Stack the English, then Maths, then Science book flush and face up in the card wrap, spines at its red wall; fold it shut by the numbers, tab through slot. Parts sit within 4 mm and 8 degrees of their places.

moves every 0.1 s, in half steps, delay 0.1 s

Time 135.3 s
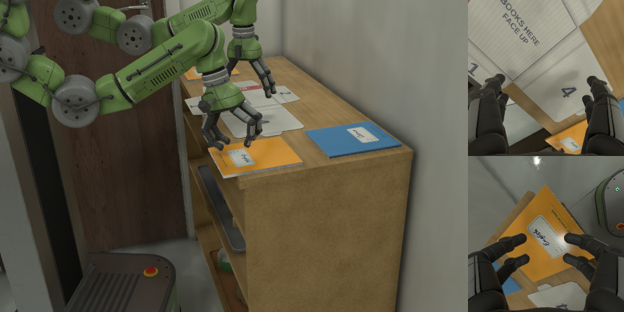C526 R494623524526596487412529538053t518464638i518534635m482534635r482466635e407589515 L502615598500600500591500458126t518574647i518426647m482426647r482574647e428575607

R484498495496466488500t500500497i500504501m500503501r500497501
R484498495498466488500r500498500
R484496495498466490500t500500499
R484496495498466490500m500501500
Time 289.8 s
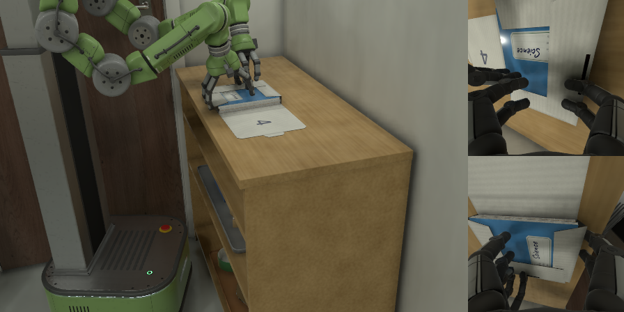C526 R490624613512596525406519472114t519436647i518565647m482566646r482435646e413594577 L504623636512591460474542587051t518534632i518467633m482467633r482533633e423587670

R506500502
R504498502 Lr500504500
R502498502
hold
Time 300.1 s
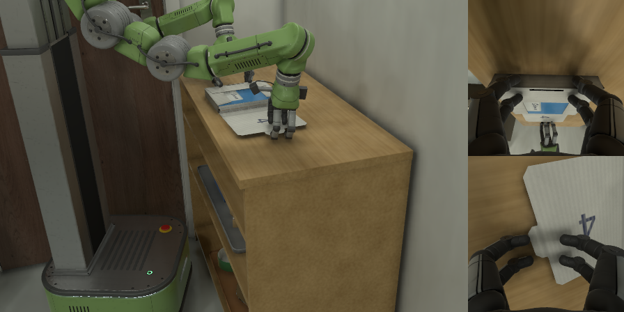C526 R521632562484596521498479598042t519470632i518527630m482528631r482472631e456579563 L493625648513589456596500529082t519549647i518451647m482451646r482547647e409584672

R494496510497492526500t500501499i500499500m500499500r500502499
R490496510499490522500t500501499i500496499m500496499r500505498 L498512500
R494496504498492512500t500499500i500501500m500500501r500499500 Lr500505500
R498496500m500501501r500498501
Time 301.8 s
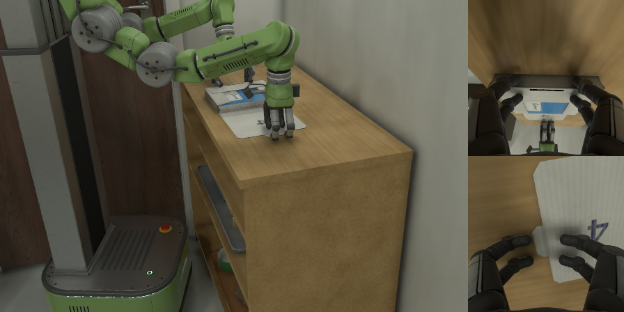C526 R521634561499600508487491599040t518472631i518528631m482528631r482472631e447586566 L492625648513588455596500528081t519549647i518451647m482452647r482551647e409584672

R498502508500508500500
R498502508502508500500 Lm500497500
R500502506504508500500 Lr500502500
R498502506508506502500t500502500
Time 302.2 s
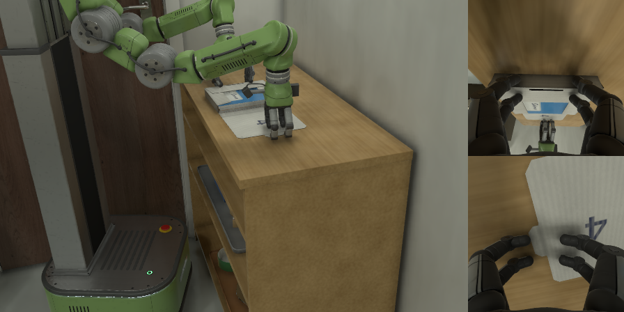C526 R521634562500600508492492599041t518471631i518528631m482528631r482472631e447586567 L493625648513589455596500528081t519549647i518451647m482451647r482550647e409584672

R498502504 Lr500502499
Rt500504500
hold
Rt500505500 Lr500501500
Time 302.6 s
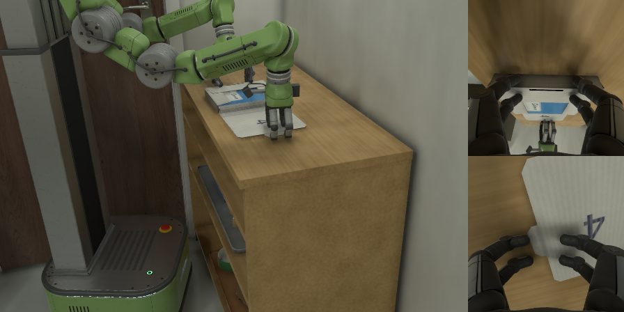C526 R521634562499599511494489599042t518470631i518528631m482528631r482472631e447586566 L493625648513589455596500528081t519549647i518451647m482451646r482550646e409584672

R498502504504502500500t500505499
R498500504512502498500t500505499
R498498504522502499500t500505499
R498496504526500499500t500505499 Lr500500501
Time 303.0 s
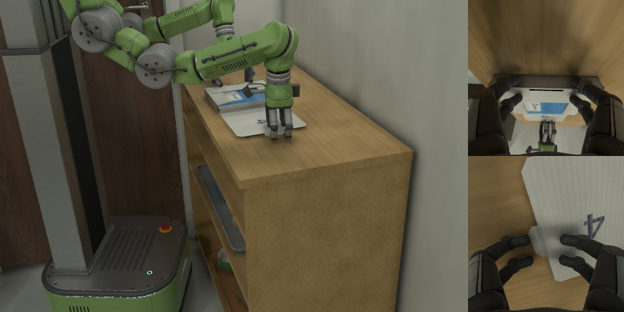C526 R521633562500599514495486599041t518471631i518528631m482528631r482472631e447586565 L493625648513589455596500528081t519549647i518451647m482451646r482550646e409584672

R498496502524500501500t500505499
R498496502516502507500
R500498502508502510500
R500498504500500514500 Lr500499500
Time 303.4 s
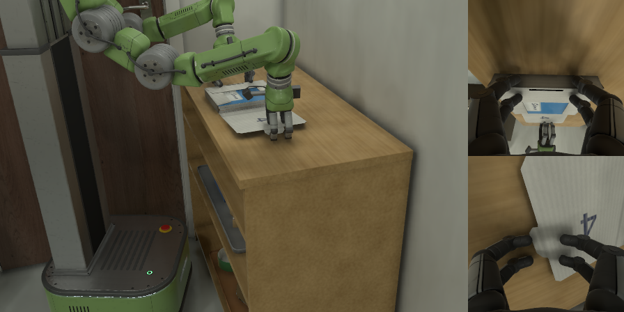C526 R521632562498596529496471596038t518474631i518528631m482528631r482472631e449584561 L493625648513589456596500528081t519549647i518451647m482451646r482550647e409584672

R500496504495500518500
R500496504495500522500 Lm500498501
R500496504493500524500t500503498
R498498506491500526500
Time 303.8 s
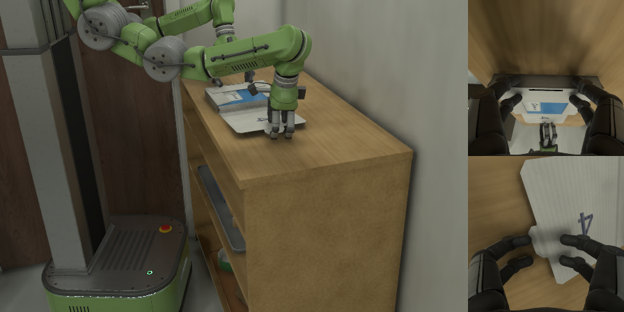C526 R521632562487595527498472596040t518472632i518528631m482528630r482472631e454579561 L493625648513589456596500528081t519549647i518451647m482450646r482550646e409584672

R498498508489498526500
R496498510489492526500
R494496510493488522500t500506497
R494496508498492514500t500506497 Lm500499501
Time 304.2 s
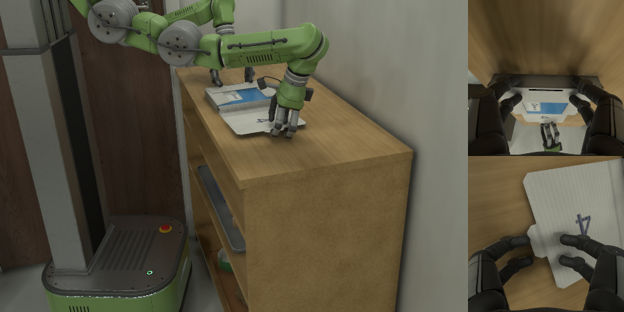C526 R521631562470593520499479598041t518470631i518528631m482528631r482472631e464570563 L493625648513589456596500528081t519549647i518451647m482450646r482549646e409584672

hold
Rt500502500 Lr500499501
hold
R498498500500498500500t500500501 Lr500498501
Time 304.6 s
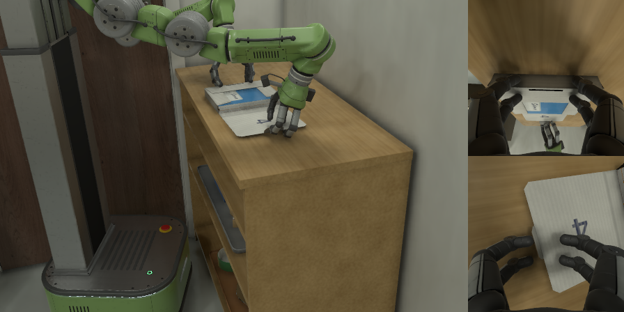C526 R520631563464591518497480598037t518475629i518528631m482528631r482472631e467566563 L493625648513589455596500528081t519549647i518451647m482451646r482550646e409584672

R492498502502486502500 L496512500m500499501
R486496503506474506500t501499501
R482494501512464506500t501498501e518466503 Lr500498500
R484494497518460501500 Le498506500
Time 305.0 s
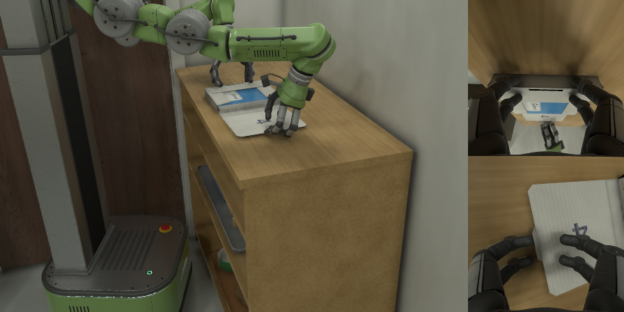C526 R519631563460590516488478597037t518475630i518528631m482528631r482472631e468564564 L493625648513589455596500528081t519549647i518451647m482450647r482549647e409584672

R484500497521460483500 Lm500500501
R484506495523464467500t500499500
R486508498516484453500t500499500
R490514500508508444500t499499500
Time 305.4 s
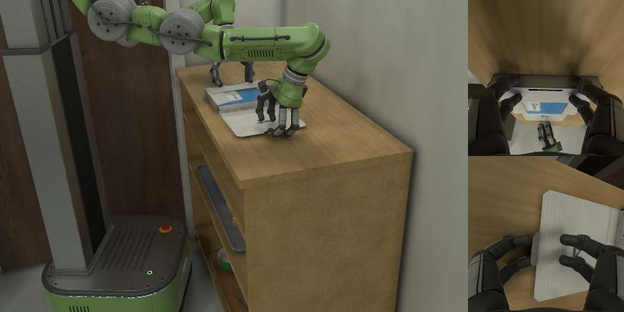C526 R516631563465592518458468585039t519473631i518528631m482528631r482472631e462566563 L493625648513588455596500528081t519549647i518451647m482450647r482549647e409585672

R496512506495522458500
R502508508485530481500
R506506510480530495500
R506506506480524497500t500502500i500498500m500498500r500502500 Lr500497500
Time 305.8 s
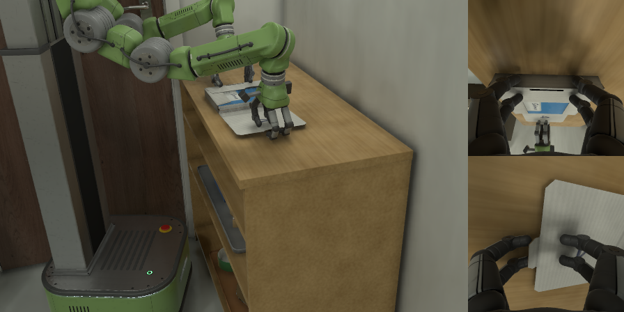C526 R516633564495598517461483590040t518472631i518528631m482528631r482472631e444582566 L492625648513589455596500528081t519549647i518451647m482452647r482550647e409585672

R504504502482514497500i500497499m500497499r500503499
R500504498484506497500t500503499i500495498m500495498r500505498
R498500498482502495500
R498496502480500493500t500502499r500504499
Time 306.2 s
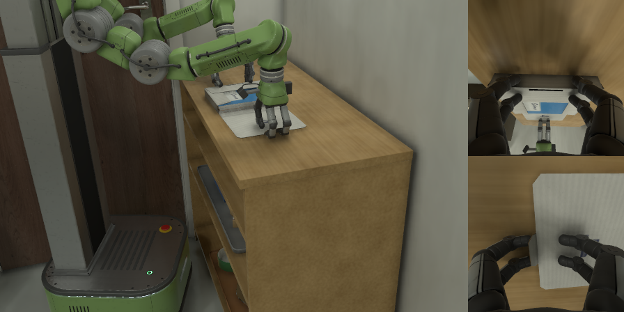C526 R517634564499600504472496596035t518474631i518525630m482525630r482474630e442584569 L493625648513589455596500528081t519549647i518451647m482451647r482549646e409585672

R498496504480500493500t500502499i500498500m500498500
R498496506480500495500t500502500
R498496508484500495500m500499501
R496496512488500496500i500500501r500501500 Lm500501500
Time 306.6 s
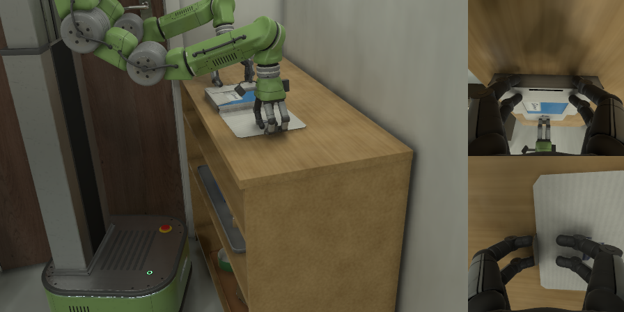C526 R517633564503599488472512595029t518476630i518522629m482522629r482477630e439586573 L493625648513589455596500528081t519549647i518451647m482451647r482549646e409585672

R496498512492500498500
R496500514t500501500
R496500512502500502500i500500501 Lr500498501
R496500512508500502500
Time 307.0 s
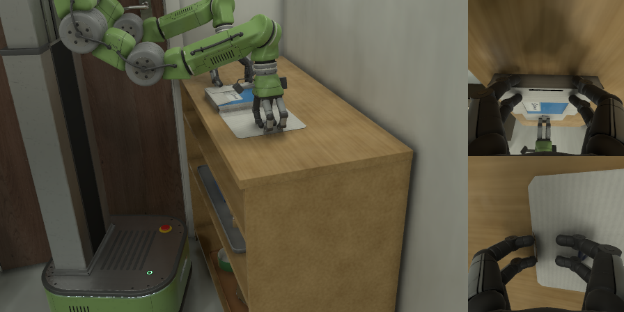C526 R516633566505599484473517595030t518476630i518522630m482522630r482477630e438586574 L493625648513589455596500528081t519549647i518451647m482451646r482549646e409585672

R498502510512500502500
R498502506512500504500t500499501i500502501m500502501r500499501
R498502502512500504500t500497501i500504501m500504501r500497501
R498502500512500502500t500496501i500504500
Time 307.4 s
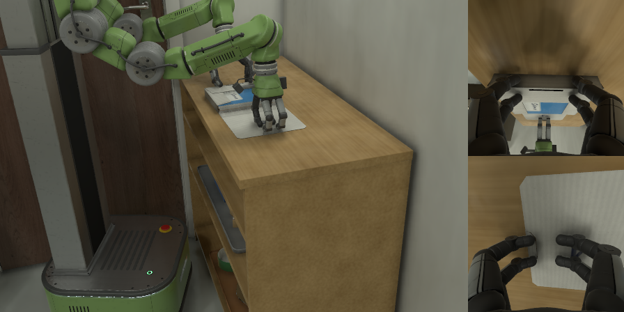C526 R516633568503600491472510596030t518477630i518522630m482522630r482477630e439586573 L493625648514589456596500528081t519549647i518451647m482451646r482549647e409585672

Lr500499501
hold
R500498498486500496500
R502494494468500491500t500499500 Lm500502501
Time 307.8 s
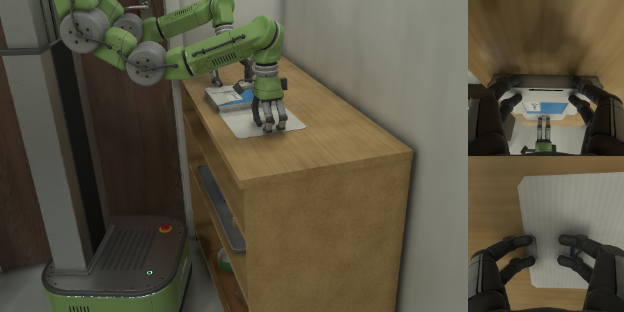C526 R516634568502600495472505596037t518473631i518526631m482525631r482475631e439586573 L493625648514589456596499529081t519549647i518451647m482451646r482549647e409585672

R502492488462500489500t500500499 Lr500499500
R505492480466500491500t500501499
R507496478486500496500
R505500480506500502500t500502500i500499500m500498500r500502500
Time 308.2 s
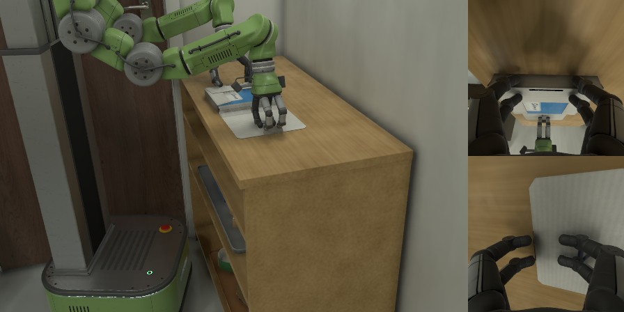C526 R517632565508596473473528592037t518473630i518526630m482526631r482474631e436587576 L493625648514588455596500529081t519549647i518451647m482451646r482549647e409585672

R503504484522500507500i500498499m500498499r500502499
R502506490530500509500t500503500i500496499m500496499r500504499
R502506494532500509500t500503500i500497500m500497500r500504500
R502502496530500507500t500504500i500496501m500497501
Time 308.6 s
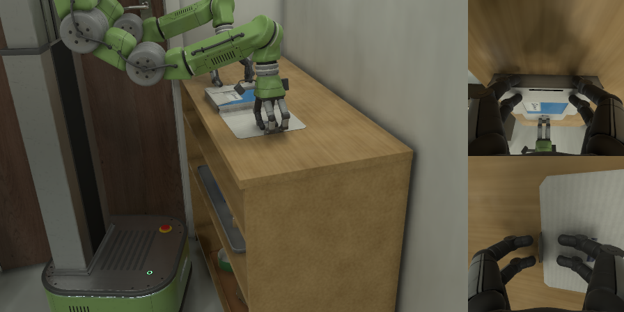C526 R518633562504599485473516595033t518475630i518524630m482524630r482476630e439586573 L493625648513589455596500528081t519549647i518451647m482451646r482549647e409585672

R500500498522500505500t500501500i500498500m500498500r500502500
Rt500499500i500500501m500499500r500501500
Rt500499500i500499500m500499500r500501500 Lm500503502
Rt500502499i500495498m500495498r500505498
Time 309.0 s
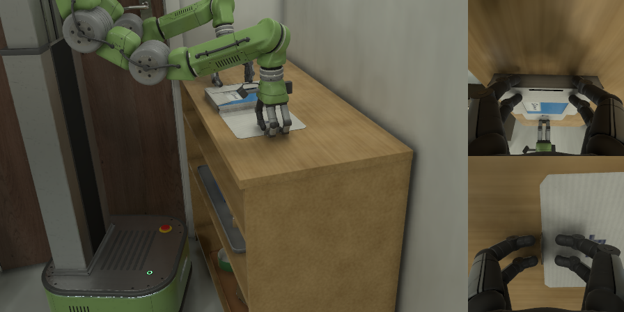C526 R518634562500600500472500596028t518478630i518521630m482521630r482479630e442584569 L493625648513589455596500528081t519549647i518451647m482451646r482549647e409585672

Rt500504500i500497500m500498500r500502500
R500500496t500502500i500498500m500498500r500502500
R500500494i500500501m500500501r500500501 Lm500502501
R500500492t500501501r500499501
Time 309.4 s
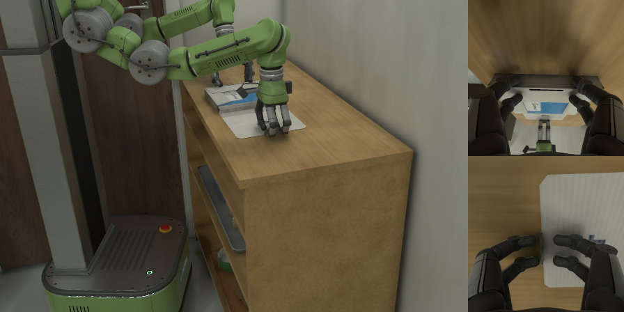C526 R518634562500600500472500596022t518480630i518518630m482518630r482482630e442584569 L493625648513588455596500528081t519549647i518451647m482451647r482549647e409585672

R502500492t500502499i500497499m500497499r500503499
Rt500501500i500499500m500499500r500501500
Rt500501500 Lm500502500
Rt500503499i500497499m500497499r500503499
